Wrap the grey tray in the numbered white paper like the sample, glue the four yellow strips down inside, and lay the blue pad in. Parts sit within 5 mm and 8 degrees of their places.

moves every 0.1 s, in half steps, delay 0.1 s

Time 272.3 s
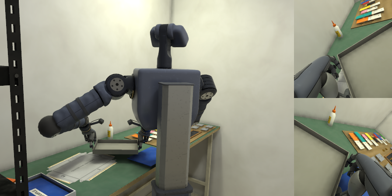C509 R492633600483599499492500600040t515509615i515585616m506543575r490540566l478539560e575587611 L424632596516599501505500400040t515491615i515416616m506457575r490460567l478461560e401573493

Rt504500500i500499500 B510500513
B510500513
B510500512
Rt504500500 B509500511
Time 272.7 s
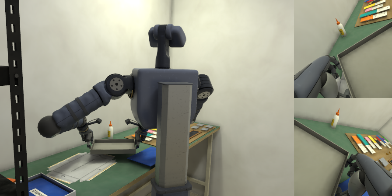C509 R488633603483599498488500599039t515509616i515584616m506543575r490540566l478539560e570587617 L420632596516599502509500400040t515491616i515416616m506457575r490460567l478461560e401573493

B508500510
Ri501500500 B508500510
Lt503499500i501500501 B508500509
Rt503500500 B507500509
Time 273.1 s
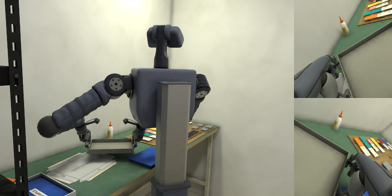C509 R484633605483599498485500599039t514509616i515584616m506543575r490540566l478539560e567587621 L417632596516599502512500401040t515491616i515416616m506457575r490460567l478461560e400573492

B506500508
Li501500500 B505500506
B504500505
R497496497500500500500 B504500505
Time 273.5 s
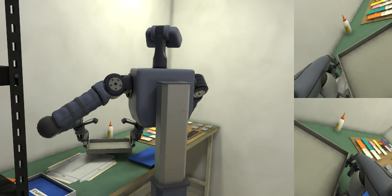C509 R481633607483599497483500599039t514509616i515584616m506543575r490540566l478539560e563587625 L414632596516599503514501401039t515491616i515416617m506457575r490460567l478461560e400573492

Ri501500501 Lt503500499i502500499 B503500504
R496498499 B502500502
B501500501
Li501501500 B502500502
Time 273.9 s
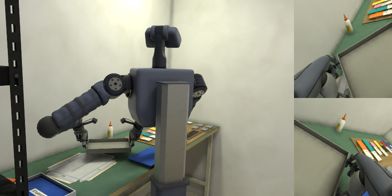C509 R480633608484599497482500598039t514509616i515584617m506543575r490540566l478539560e561587626 L413632596516599503515500401039t515490615i515415616m506457575r490460567l478461560e400573492

Ri502500500 B506500507
B512500515
B514500517
Ri501499499 L504502505499500498500 B508500512
